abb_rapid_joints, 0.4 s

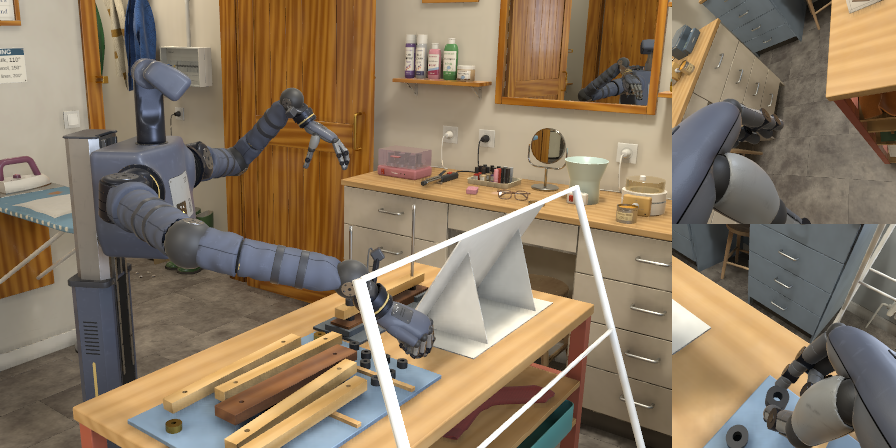R joints 85 49 -98 55 107 -36 20, 731 -376 65, 10 42 -90, 97 -22 0, 7, tips 15 31 124, 15 61 125, 7 44 68, -9 40 60, -21 39 54. L joints 15 78 26 116 82 -98 20, 418 446 278, 0 0 -100, -100 0 0, 96, tips 15 12 123, 21 -106 124, 4 -106 125, -13 -107 122, -28 -104 102. Torso joints 676. Base. Camera 760 -1720 687, -14 96 -26, 99 14 0
T_ROB_R: MoveAbsJ [84.8,48.7,-97.5,54.7,107.1,-35.8,19.8], vmax, fine, tool0;
T_ROB_R: g_MoveTo 6.6;
T_ROB_R: Set_thumb [15.4,30.9,124.1];
T_ROB_R: Set_index [15.4,61.1,125.3];
T_ROB_R: Set_middle [6.8,44.1,67.8];
T_ROB_R: Set_ring [-9.4,39.7,59.7];
T_ROB_R: Set_little [-20.9,39.3,53.8];
T_ROB_L: MoveAbsJ [14.8,77.9,26.4,116.1,81.6,-98.3,20.5], vmax, fine, tool0;
T_ROB_L: g_MoveTo 96.0;
T_ROB_L: Set_thumb [15.1,12.0,123.1];
T_ROB_L: Set_index [21.1,-105.6,124.2];
T_ROB_L: Set_middle [4.0,-106.2,125.3];
T_ROB_L: Set_ring [-12.6,-106.9,121.5];
T_ROB_L: Set_little [-28.2,-104.4,102.2];
Set_torso [676.0];
Set_base [0.0,0.0,0.0];

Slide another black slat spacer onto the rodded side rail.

T_ROB_R: MoveAbsJ [100.2,58.4,-106.0,81.0,89.8,-39.9,48.6], vmax, fine, tool0;
T_ROB_R: g_MoveTo 0.0;
T_ROB_R: Set_thumb [16.3,44.6,119.5];
T_ROB_R: Set_index [17.4,47.9,121.4];
T_ROB_R: Set_middle [6.8,44.1,64.2];
T_ROB_R: Set_ring [-10.4,40.7,57.1];
T_ROB_R: Set_little [-21.0,40.5,51.4];
T_ROB_L: MoveAbsJ [14.8,77.9,26.3,116.1,81.5,-98.2,20.5], vmax, fine, tool0;
Set_base [0.1,0.0,0.0];
